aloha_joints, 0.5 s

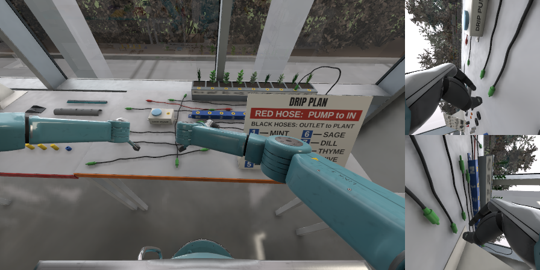R joints 68 -4 -86 63 9 -103 53, 557 -76 55, 0 -69 -72, 100 -3 3, 10, tips 15 29 125, 15 64 126, 6 43 74. L joints 93 44 -123 93 23 -72 66, 573 392 55, 5 69 -73, -100 3 -4, 10, tips 15 -29 124, 16 -65 125, 7 -44 74. Torso joints 304. Base. Head 0 50. Camera 147 0 555, 64 0 -77, 0 -100 0
[1.621, 0.765, -2.149, 1.622, 0.405, -1.255, 1.147, 0.10, 0.015, -0.029, 0.124, 0.016, -0.065, 0.125, 0.007, -0.044, 0.074, 1.182, -0.061, -1.504, 1.107, 0.152, -1.798, 0.918, 0.11, 0.015, 0.029, 0.125, 0.015, 0.064, 0.126, 0.006, 0.043, 0.074, 0.304, 0.000, 0.000, 0.000, 0.000, 0.871]

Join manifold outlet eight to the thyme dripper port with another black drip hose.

[1.606, 0.745, -2.154, 1.609, 0.392, -1.277, 1.153, 0.11, 0.015, -0.029, 0.124, 0.016, -0.065, 0.125, 0.007, -0.043, 0.074, 1.173, -0.071, -1.519, 1.085, 0.137, -1.791, 0.923, 0.11, 0.015, 0.029, 0.125, 0.015, 0.064, 0.126, 0.006, 0.043, 0.074, 0.304, 0.000, 0.000, 0.000, 0.000, 0.871]
